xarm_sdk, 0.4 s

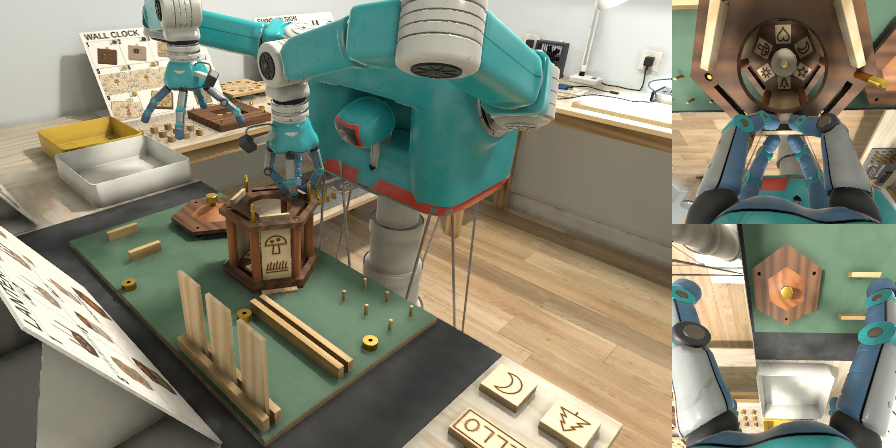R 364 -241 207, -1 0 -100, 72 -69 -1, 126, tips 0 -94 108, 94 0 109, 0 92 111, -94 0 109. L 324 28 152, -6 1 -100, 70 -71 -5, 18, tips 0 16 122, 16 0 122, 0 -15 122, -15 0 122. Base. Camera 836 662 524, -61 -63 -48, -73 68 2
right.set_servo_cartesian([364.0, -240.6, 206.6, -179.7, 0.6, 46.3])
right.set_gripper_position(850)
right.move_thumb(0.0, -93.5, 108.4)
right.move_index(94.4, 0.0, 109.3)
right.move_middle(0.0, 92.1, 110.5)
right.move_ring(-94.3, 0.0, 109.2)
left.set_servo_cartesian([324.3, 28.0, 152.1, -177.3, 2.0, 44.5])
left.set_gripper_position(119)
left.move_thumb(0.0, 15.6, 121.8)
left.move_index(15.7, 0.0, 121.7)
left.move_middle(0.0, -15.4, 122.1)
left.move_ring(-14.8, 0.0, 122.2)
base.move(0.0, 0.0, 0.0)

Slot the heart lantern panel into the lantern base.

right.move_thumb(0.0, -93.6, 108.3)
right.move_index(94.8, 0.0, 108.7)
right.move_middle(0.0, 94.0, 108.8)
right.move_ring(-94.6, 0.0, 108.8)
left.set_servo_cartesian([324.2, 27.8, 153.4, -177.3, 2.0, 44.5])
left.set_gripper_position(200)
left.move_thumb(0.0, 21.6, 122.8)
left.move_index(21.5, 0.0, 122.7)
left.move_middle(0.0, -22.3, 123.1)
left.move_ring(-21.7, 0.0, 123.2)
